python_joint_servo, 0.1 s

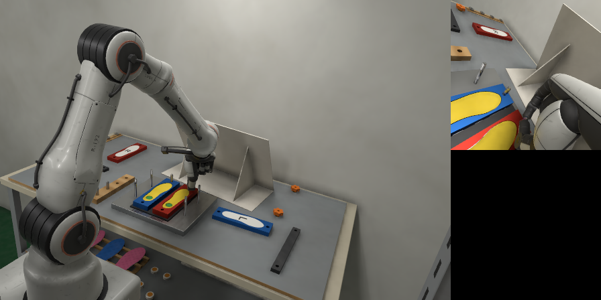R joints 10 15 119 57 31 -103, 627 12 61, 6 1 -100, 86 51 6, 0, tips 26 53 154, 26 77 156, 9 64 89, -15 61 79, -31 59 72. Torso joints 501. Base. Camera -344 -496 683, 85 34 -39, 42 -90 11
arm.servo_j([0.172, 0.270, 2.073, 0.989, 0.545, -1.805])
arm.gripper.move(0.000)
arm.move_thumb(0.026, 0.053, 0.154)
arm.move_index(0.026, 0.077, 0.156)
arm.move_middle(0.009, 0.064, 0.089)
arm.move_ring(-0.015, 0.061, 0.079)
arm.move_little(-0.031, 0.059, 0.072)
torso.move(0.501)
base.move(0.000, 0.000, 0.000)

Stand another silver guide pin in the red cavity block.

arm.servo_j([0.170, 0.285, 2.079, 1.022, 0.534, -1.836])
arm.move_thumb(0.030, 0.075, 0.142)
arm.move_index(0.031, 0.057, 0.144)
arm.move_little(-0.030, 0.059, 0.072)
